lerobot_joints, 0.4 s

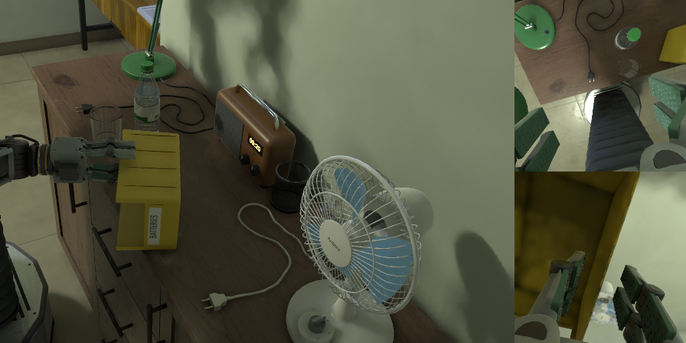R joints -24 64 -35 124 -67 -80 27, 426 -399 151, 90 -43 0, 0 1 100, 47. L joints 103 21 -86 95 102 -97 75, 507 -24 423, 0 0 -100, 0 -100 0, 112. Torso joints 449. Camera 75 -1289 904, 48 62 -62, 84 -53 12
{"right_j1.pos": -24.2, "right_j2.pos": 63.8, "right_j3.pos": -35.5, "right_j4.pos": 123.7, "right_j5.pos": -67.1, "right_j6.pos": -79.6, "right_j7.pos": 26.9, "right_grip.pos": 42, "left_j1.pos": 102.6, "left_j2.pos": 20.9, "left_j3.pos": -86.3, "left_j4.pos": 95.0, "left_j5.pos": 102.5, "left_j6.pos": -97.1, "left_j7.pos": 75.2, "left_grip.pos": 100, "t1.pos": 449.3}

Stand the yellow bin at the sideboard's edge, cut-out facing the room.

{"right_j1.pos": -24.2, "right_j2.pos": 63.8, "right_j3.pos": -35.4, "right_j4.pos": 123.8, "right_j5.pos": -66.9, "right_j6.pos": -79.5, "right_j7.pos": 26.8, "right_grip.pos": 0, "left_j1.pos": 102.6, "left_j2.pos": 20.9, "left_j3.pos": -86.3, "left_j4.pos": 94.9, "left_j5.pos": 102.5, "left_j6.pos": -97.1, "left_j7.pos": 75.2, "left_grip.pos": 100, "t1.pos": 449.3}
